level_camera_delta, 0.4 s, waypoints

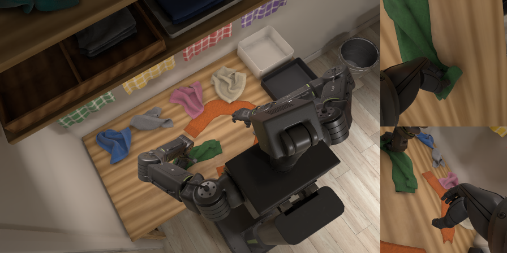R 112 1335 533, 0 100 0, -87 0 49, 50, tips 13 8 105, 18 71 105, 3 71 105, -10 71 102, -23 72 91. L -196 1455 332, -48 53 -70, -30 -85 -44, 0, tips 17 -37 102, 13 -50 105, 4 -46 104, -11 -42 102, -23 -43 91. Base. Camera 2288, -9 93 36, 100 10 0

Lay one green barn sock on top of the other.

R500500499500501500499t500500500i500500500m500500500r500500500l500501500 L498496498500500500519t495515502i504493500m500490501r500486500l500487500 B500500500
